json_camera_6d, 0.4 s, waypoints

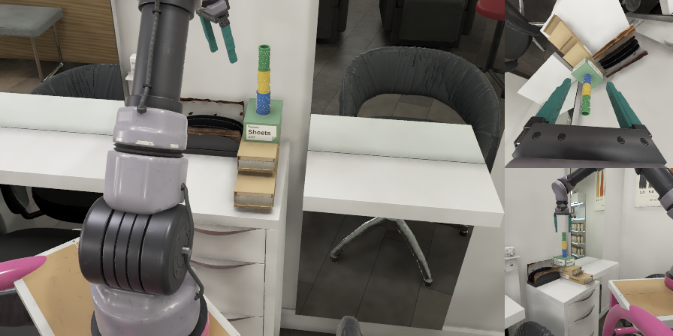R -70 -277 1315, 20 70 68, -61 -46 65, 70. Camera 875, 1 -82 -57
{"arm": {"position": [-0.070, -0.277, 1.315], "rotation": [-0.768, 0.545, -0.337, -0.609, -0.456, 0.649], "gripper": 0.070}}

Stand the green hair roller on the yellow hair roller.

{"done": true}
